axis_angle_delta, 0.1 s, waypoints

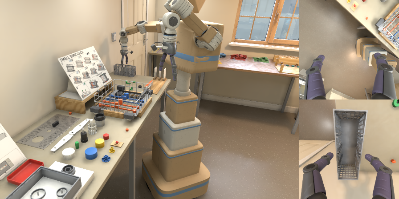R 248 -704 112, 0 0 -100, 65 76 0, 83, tips 0 -50 146, 0 50 147. L 369 421 397, 0 0 -100, 0 -100 0, 126, tips 0 75 146, 0 -74 147. Base. Camera 837 1294 725, -36 -83 -43, -92 38 3

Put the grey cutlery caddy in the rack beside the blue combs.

right position: -0.1 -0.1 -1.4; gripper: 8.4; thumb: 0.0 0.0 0.0; index: 0.0 0.0 0.0
left position: 0.0 0.0 0.0; rotation: -0.71 -0.70 -0.07 0.1
base: 0.0 0.0 0.0
